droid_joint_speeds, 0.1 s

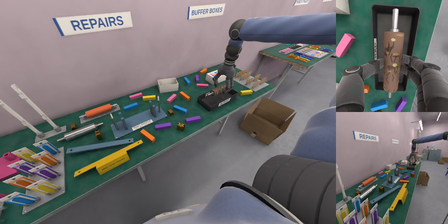R joints 131 67 -138 97 -79 13 -76, 684 -644 858, 0 0 -100, -98 -19 0, 37, tips 0 -30 176, 15 30 178, -15 30 178. Torso joints 552. Base. Camera 131 -38 1370, 66 -25 -71, -36 -93 0

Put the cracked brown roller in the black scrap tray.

[0.00, 0.00, 0.00, 0.00, 0.00, 0.00, 0.00, 0.86, 0.000, 0.000, 0.000, 0.000, 0.000, 0.000, 0.000, 0.000, 0.000, 0.000, 0.000, 0.000, 0.00]
